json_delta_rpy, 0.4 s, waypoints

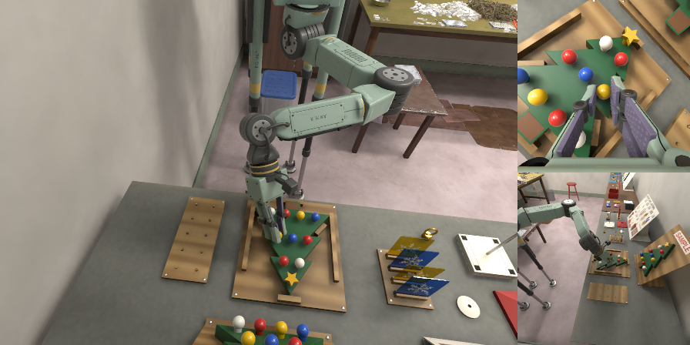R 808 -128 823, 52 19 -83, 57 -80 18, 19. Camera 1128 -213 1392, -66 7 -74, 6 100 4

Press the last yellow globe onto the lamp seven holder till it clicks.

{"arm": {"position": {"x": 0.0, "y": 0.0, "z": -16.0}, "rotation": {"roll": -0.3, "pitch": -0.2, "yaw": -0.8}, "grip": 0.00}}
